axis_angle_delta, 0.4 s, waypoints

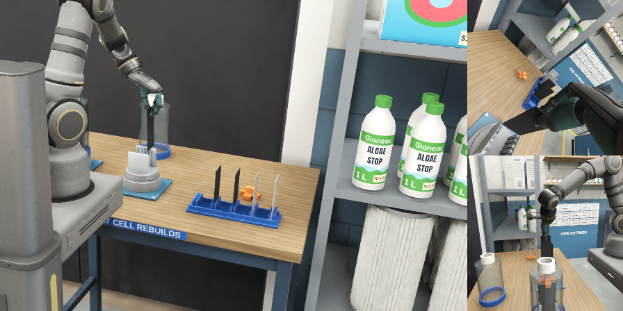R 418 -66 231, -2 -2 -100, -12 -99 3, 0, tips 12 33 105, 18 42 105, 3 46 105. Base. Camera -861 -577 657, 91 19 -37, 24 -97 8

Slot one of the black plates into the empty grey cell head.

position: -0.1 -0.1 -1.5; rotation: 0.40 0.12 -0.91 3.3; thumb: 0.3 1.1 -0.3; index: 0.0 -0.3 -0.2; middle: 0.0 -0.2 -0.1
base: 0.0 0.0 0.0
